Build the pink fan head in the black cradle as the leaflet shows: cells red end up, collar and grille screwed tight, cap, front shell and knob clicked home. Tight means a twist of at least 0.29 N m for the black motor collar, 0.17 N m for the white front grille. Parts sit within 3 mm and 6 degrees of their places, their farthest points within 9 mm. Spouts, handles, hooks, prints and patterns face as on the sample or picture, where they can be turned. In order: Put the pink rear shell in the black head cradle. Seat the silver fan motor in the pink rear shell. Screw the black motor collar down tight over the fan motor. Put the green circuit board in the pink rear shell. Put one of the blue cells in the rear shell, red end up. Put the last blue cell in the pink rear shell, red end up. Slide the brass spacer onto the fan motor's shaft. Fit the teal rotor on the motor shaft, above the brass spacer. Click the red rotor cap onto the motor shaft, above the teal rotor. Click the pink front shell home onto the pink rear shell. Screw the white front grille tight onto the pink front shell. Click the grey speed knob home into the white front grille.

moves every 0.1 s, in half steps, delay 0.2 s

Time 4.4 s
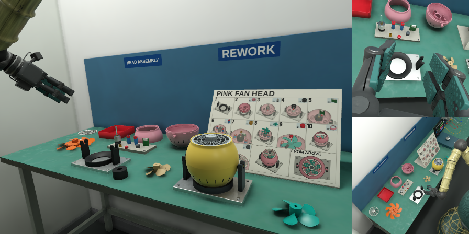C512 R406517453553566554572499431054e467411382

R589524550497508503500
R587526550498508506500
R587526552498508506500
R587526552497506503500
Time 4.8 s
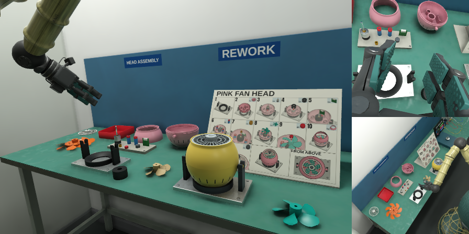C512 R426523464554569548567499426054e480417380

R589524552497506503500
R587526550499508504500
R587526550498508506500
R587526552498508506500
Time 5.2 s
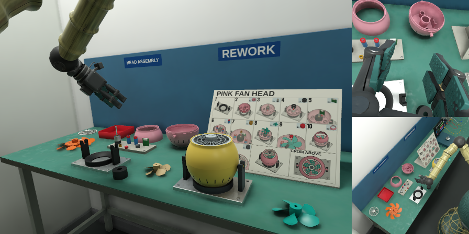C512 R446529475554572544563499422054e490425379

R588526554499508504500
R587528552499508504500
R587528552499506504500
R587528552499506504500
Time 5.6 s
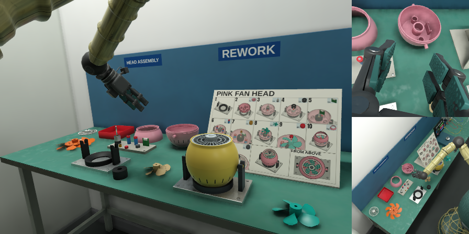C512 R465535487554575538558500418054e497433379

R587530552499508504500
R585532551499508504500
R583532550498508506500
R583532550498506506500
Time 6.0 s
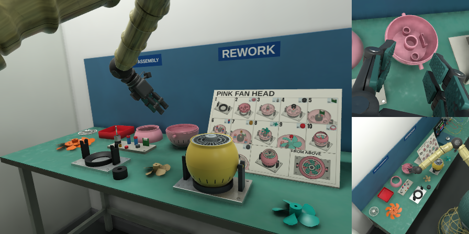C512 R485542498554577534553500415054e502443382

R582534548499506504500
R567534539499506502500
R547528531499504502500
R524516518
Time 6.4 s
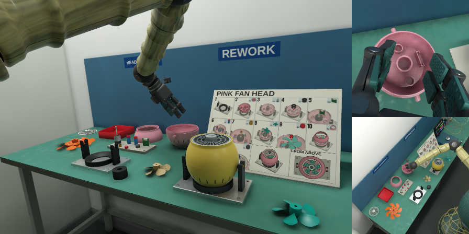C512 R502550508553580529548500412054e504453386

R505506506
hold
hold
hold
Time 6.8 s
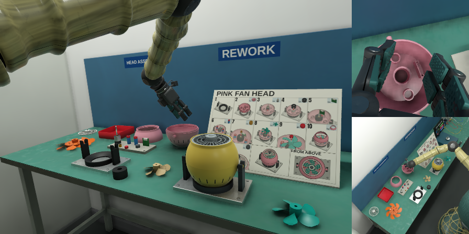C512 R506553510552580529548500412054e504456387

hold
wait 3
R498514501502502501500
R498528499
R498536499500504500500
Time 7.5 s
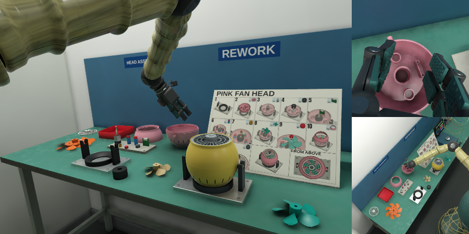C512 R505554510552580529547501412054e504457387

R498532499
R498520499
hold
hold
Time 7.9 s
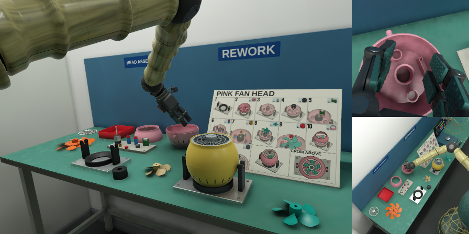C512 R505560510553580528546501411054e503460389

hold
R498516499
R500534500
R500546500
R500548500
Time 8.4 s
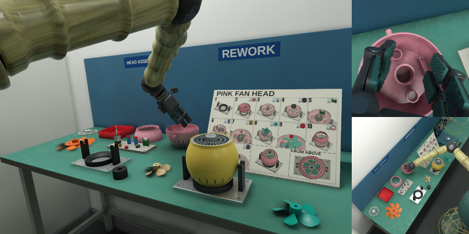C512 R505562510553580528546501411054e503462390

R501540498
R500526500
R498512499
hold
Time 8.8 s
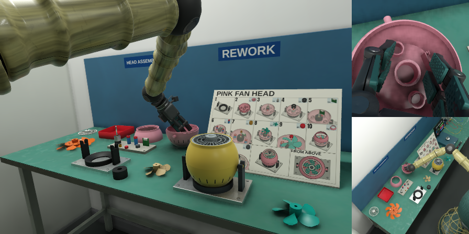C512 R505572510553580528546501411054e503467392

R500498500
R500498500500500500471
hold
hold
